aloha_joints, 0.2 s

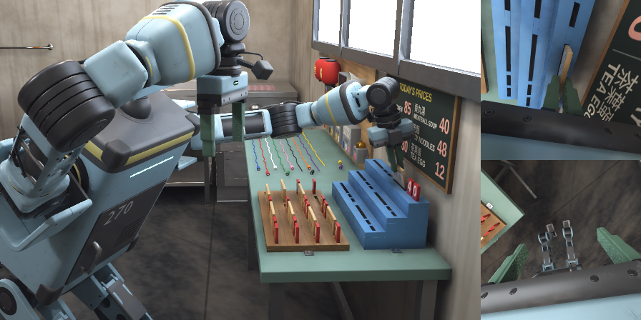R joints 160 30 -86 97 -53 107 -106, 415 -120 333, 0 0 -100, 0 -100 0, 110. L joints 122 47 -66 65 69 -100 -52, 657 451 159, 23 11 -97, 87 41 25, 7. Torso joints 329. Base. Camera 795 -901 541, -39 88 -27, 91 41 -1
[2.127, 0.820, -1.151, 1.127, 1.211, -1.746, -0.904, 0.07, 2.799, 0.519, -1.495, 1.693, -0.923, 1.872, -1.842, 1.00, 0.329, 0.000, 0.000, 0.000]

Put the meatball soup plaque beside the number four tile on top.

[2.114, 0.826, -1.149, 1.141, 1.211, -1.738, -0.896, 0.06, 2.799, 0.519, -1.495, 1.693, -0.923, 1.872, -1.842, 1.00, 0.329, 0.000, 0.000, 0.000]
